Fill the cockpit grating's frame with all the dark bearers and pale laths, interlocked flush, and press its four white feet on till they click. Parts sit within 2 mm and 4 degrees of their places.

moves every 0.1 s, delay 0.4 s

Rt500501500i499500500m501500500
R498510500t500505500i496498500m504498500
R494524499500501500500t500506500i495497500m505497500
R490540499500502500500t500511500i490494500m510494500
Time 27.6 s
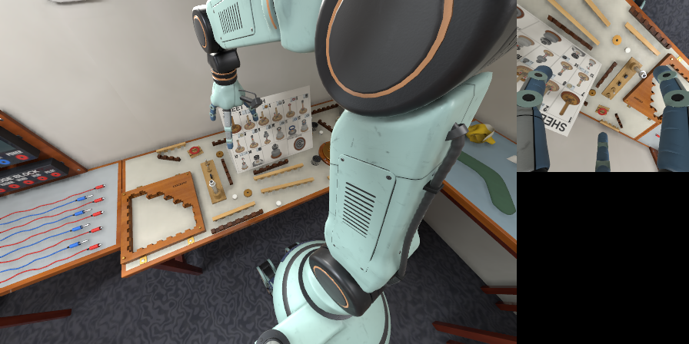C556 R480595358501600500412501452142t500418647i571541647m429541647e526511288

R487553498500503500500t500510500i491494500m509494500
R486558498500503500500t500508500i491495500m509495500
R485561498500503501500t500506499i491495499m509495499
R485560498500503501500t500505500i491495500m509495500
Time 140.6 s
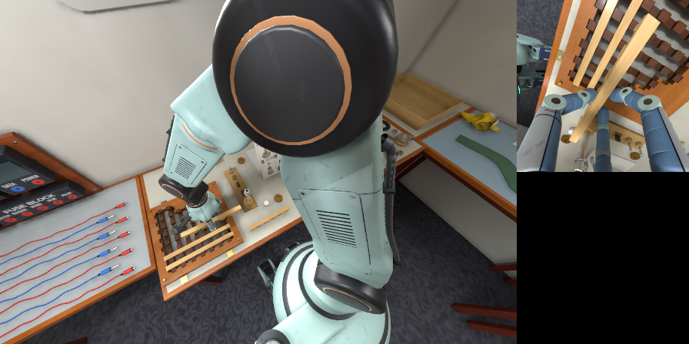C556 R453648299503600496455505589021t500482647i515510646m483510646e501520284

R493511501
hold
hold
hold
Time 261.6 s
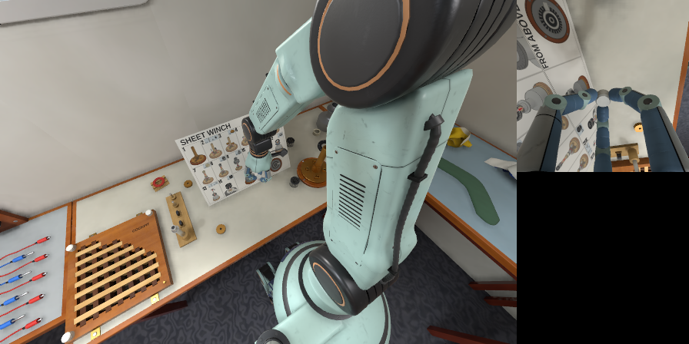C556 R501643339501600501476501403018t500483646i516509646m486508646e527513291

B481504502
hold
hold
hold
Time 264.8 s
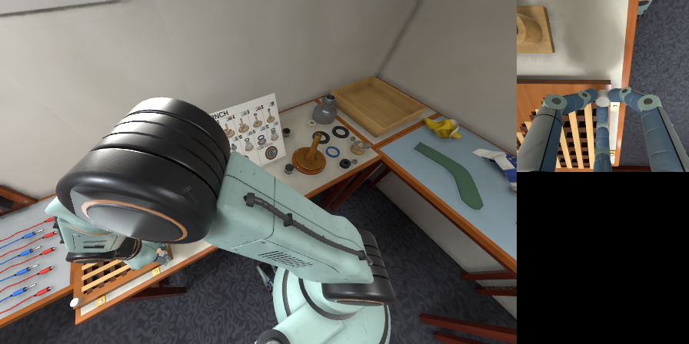C556 R419658273504600504498504400018t500483646i515509646m485508646e477534272

R500502500500500502500
R500504500500500504500
R501505500
R500504500m504497498
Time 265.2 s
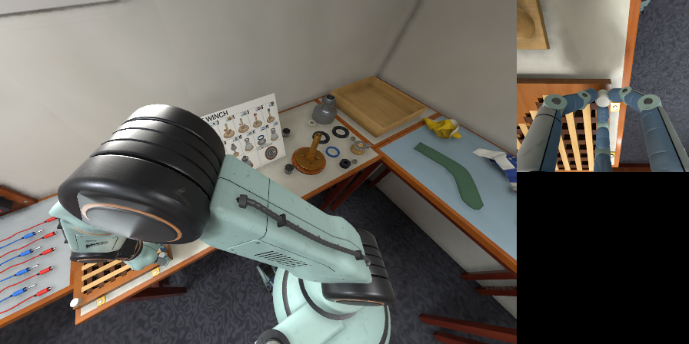C556 R418659273503600503498503400018t500483646i516508646m486508646e477535272

R500505500
R500505500
R500504500
hold
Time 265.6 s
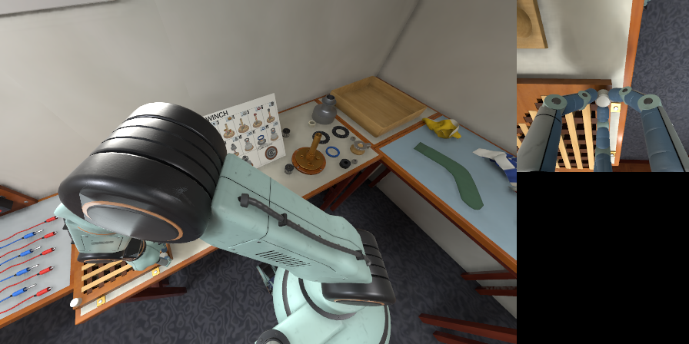C556 R418661273500600503498503400018t500483646i516508646m486508646e477535272

hold
hold
Rt500502499i498499499m502499499
Rt500499500i499500500m501500500
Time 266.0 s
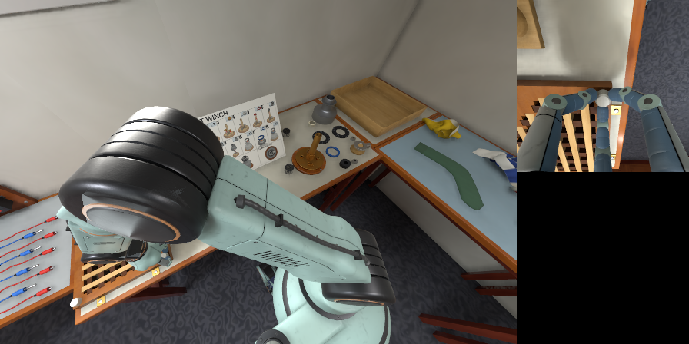C556 R418662273500600503498503400018t500483646i516508646m486508646e476536272

Rt500498500i502501500m498501500
Rt500496500i504502500m496502500
Rt500496500
Ri502501500m497502500
Ri501501500m497502500
Rt500499500
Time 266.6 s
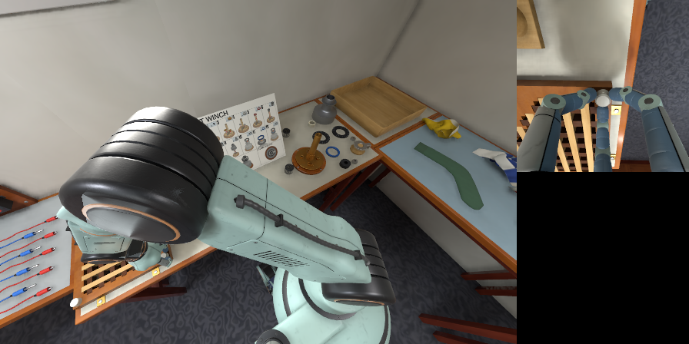C556 R418662273500600503498503400022t500480646i517510646m484509646e476536272

R500497500
R500493500m499501501
R501491501499500500500t500503499i498499499m502499499
R501493501497500500500t500511495i487493494m513493494
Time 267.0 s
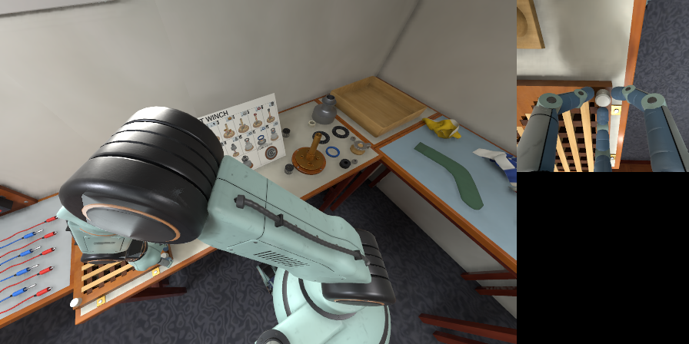C556 R418662273500600503498503400029t500477647i520511646m481511646e476536272

R501495501t500504500i497499500m504498500
Rt500501502i500500502
Rt500499502i502501503m498501503
Rt500503501i499499502m502499502
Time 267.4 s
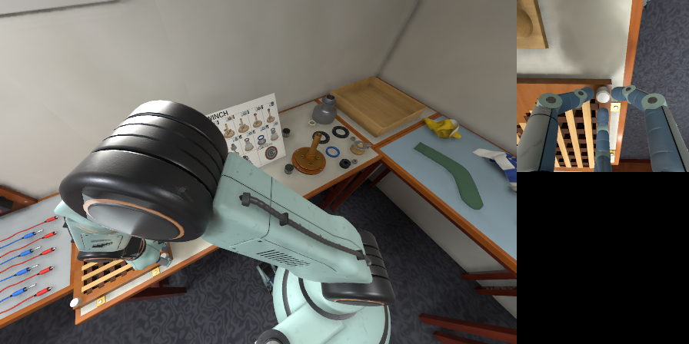C556 R418659273500600501498501400022t500481645i516509645m484510645e478534273

Rt500505500i497498500
Ri496498500m504497500
Rt500505500i495497500m505497499
Rt500505500m505497499
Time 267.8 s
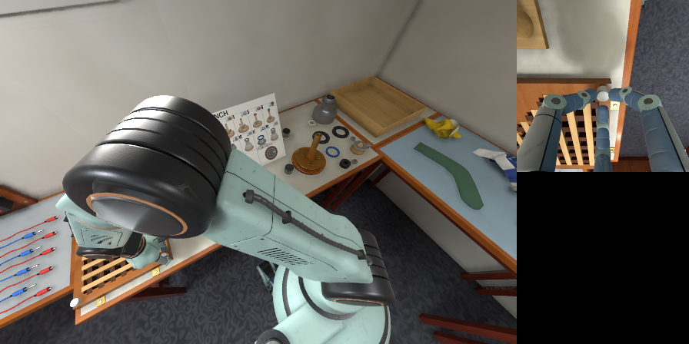C556 R418659273500600501498501400018t500483646i515509646m485509647e478534273

Rt500505500i496497500m505497500
Rt500505500i495497500m504498500
Rt500505500i495497500m504498500
Rt500501499i498499499m502499499
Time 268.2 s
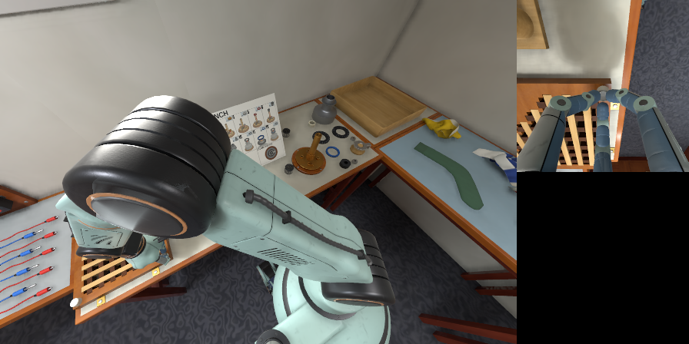C556 R418659273500600501498501400006t500489647i510506647m490506646e478534273

R500501500t500505498i494497497m506496497
R500503500m507496497
R500505500t500505498i494497497m506496497
R500507500t500507496i492495495m509495495
R500509500
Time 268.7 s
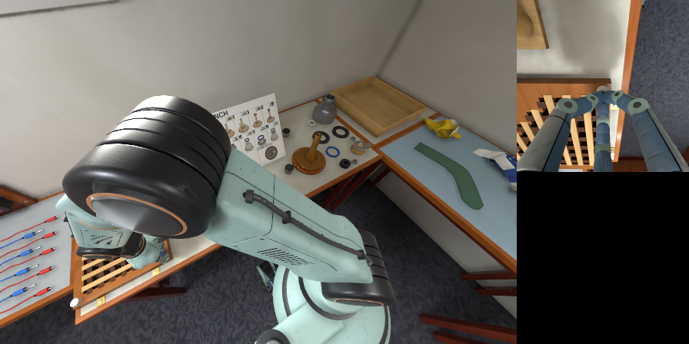C556 R418659273500600501498501400000t500492647i507504647m493504647e478534273

R500512500
R500513500
R500515500
R500516500
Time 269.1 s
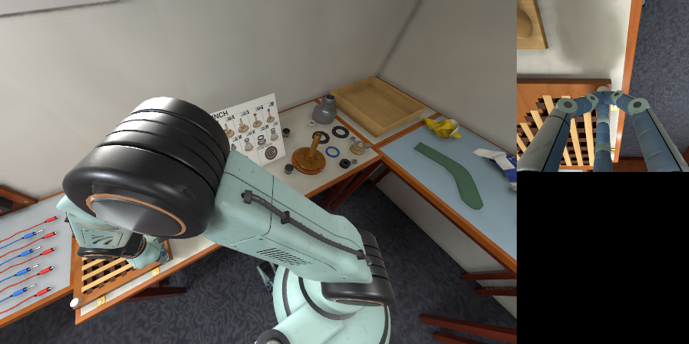C556 R418660273499600501498501400000t500493647i506503646m494503647e477534273

hold
Rm508495496
hold
hold
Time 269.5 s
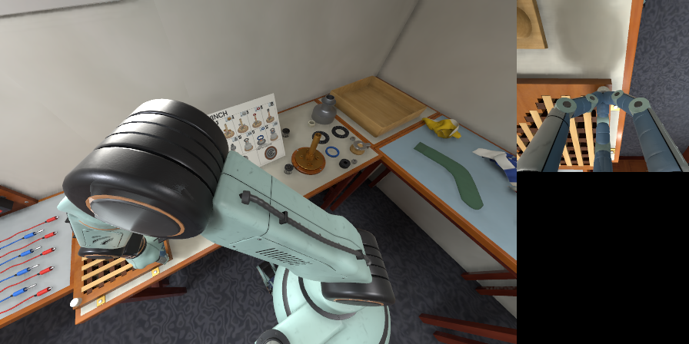C556 R417660273499600501498501400000t500493647i507503646m494503646e477534273

R500507500
R500499500t500507497
R501498500t500502498i497499498m503498498
R501498500t500492500i506504500m494503500
Rt500486500i511507500m488507500
Rt500487500i511507500m488507500
Rt500492500
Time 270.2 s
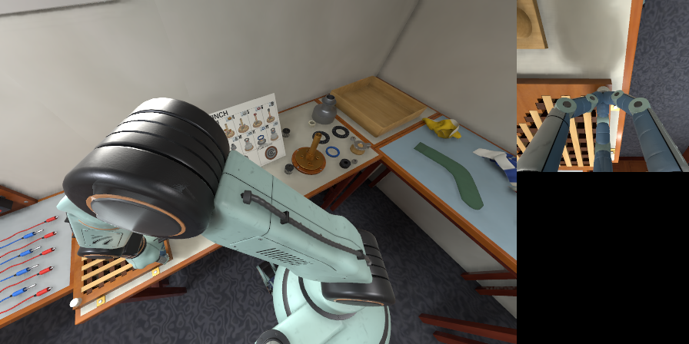C556 R418659273500600501498501400000t500493647i507504646m494504647e478534273

hold
hold
R500501500
R500504500
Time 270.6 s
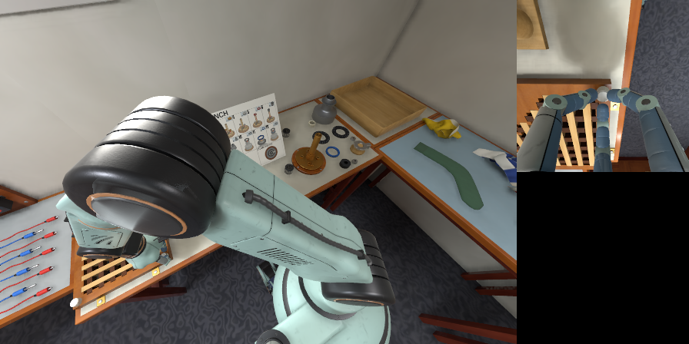C556 R418659273500600501498501400023t500480646i516510646m484509646e478534273

R500508500t500499500i501501500m499501500
R500510500
R500509500
R500505500
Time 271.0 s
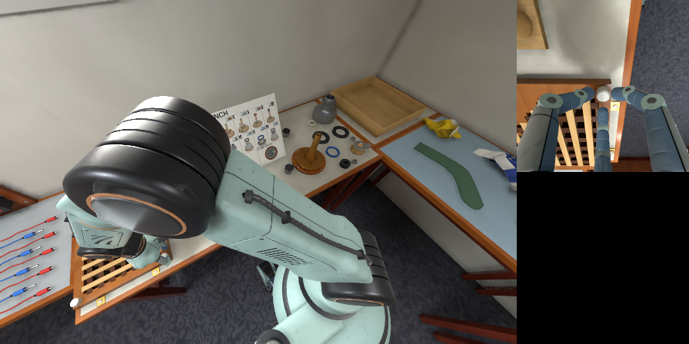C556 R418660273500600501498501400028t500478646i519511646m481511646e478534273

R500502500
hold
Rt500505500i497498500m504498500
hold
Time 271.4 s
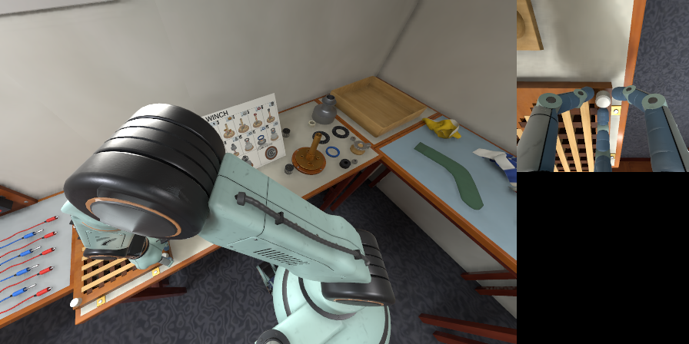C556 R418663273500600501498501400030t500477646i520512646m480512646e476536273

Rt500505500m504498500
Rt500505500i497498500m504497500
Rt500505500i497498500m500499500
Rt500499500i497498501m499500500
Rt500499500i499499501
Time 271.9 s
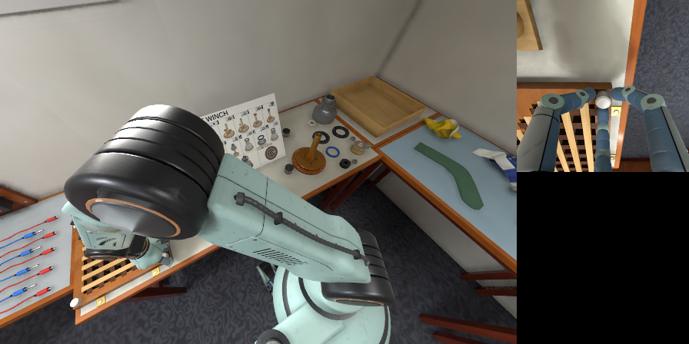C556 R418663273500600501498501400023t500481646i517510646m483510646e476536273

Rt500504498i498499498m505497498
R500499500i498499498
R500498500t500504499
R500497500m503498499
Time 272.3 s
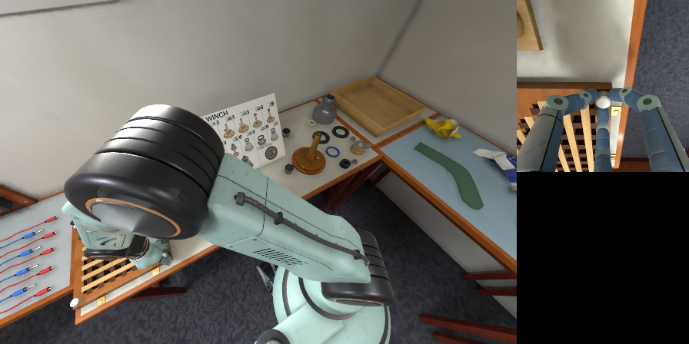C556 R418663273500600501498501400019t500484647i515509646m484509647e476536274

hold
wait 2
Rt500502499i499499499m502499499
Rt500499500i500499500m499500500
Rt500498500i502501500m498501500
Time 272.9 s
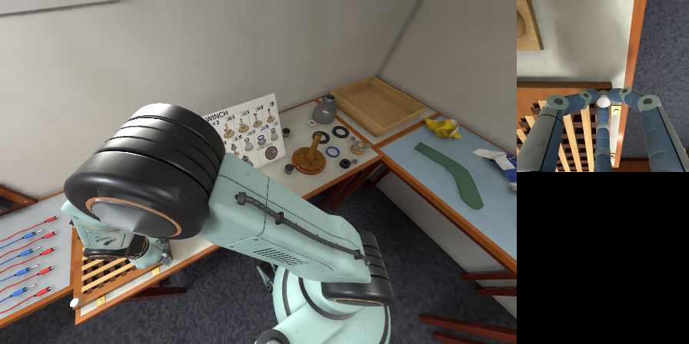C556 R418662273500600501498501400020t500484647i515509646m484510647e477536273

Rt500496500i504502500m496502500
Rt500494500i505503500m496503500
Ri503502500m498501500
hold
Rt500499499
R500495500t500499499i501500500
R500487500
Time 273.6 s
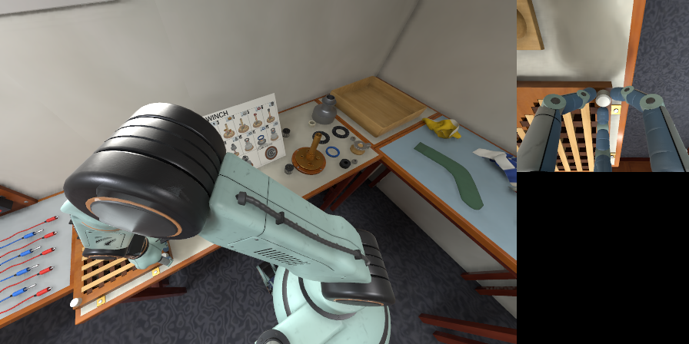C556 R418662273500600501498501400029t500478647i519511646m480512647e477535273

R498475500t500498500i502501500m499501499
R494462501t500499500i501501500
R485457504t500496500i504503500m495503500
R474461507t500496500
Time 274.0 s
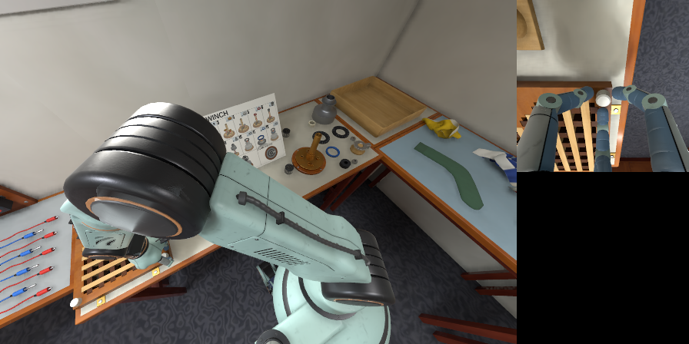C556 R418660273500600501498501400031t500476646i520512646m480512647e478534273

R466466509t500493500i506504500m493504500
R462469510
R471477508
R486489504
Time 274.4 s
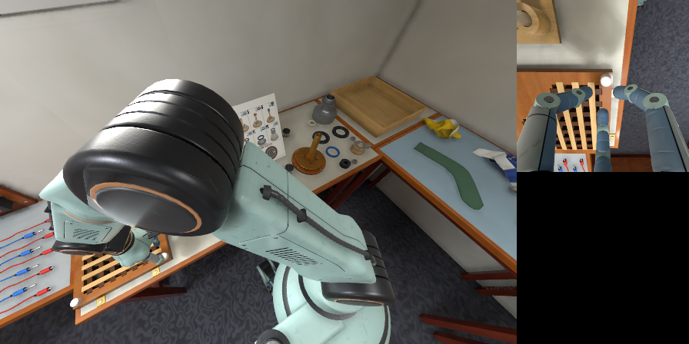C556 R414644275499600501498501400037t500473646i523513646m477513646e482530273

Ri501500500
hold
hold
hold
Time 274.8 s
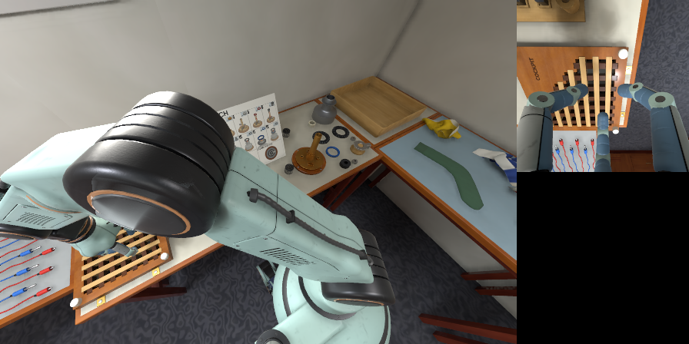C556 R401633278500600501498501400049t500467646i528516646m472517646e479533273

hold
hold
hold
hold
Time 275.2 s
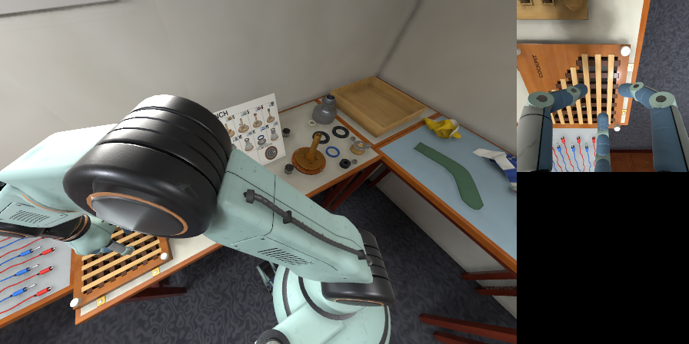C556 R400633278500600501498501400050t500467646i528516646m471517646e479533273

hold
hold
hold
hold
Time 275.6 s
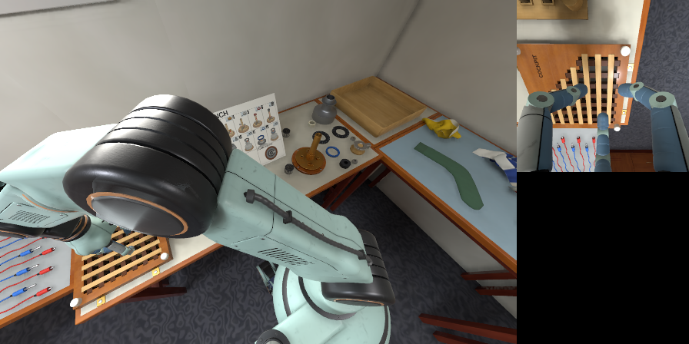C556 R400633278500600501498501400050t500467646i528516646m471517646e479533273

done
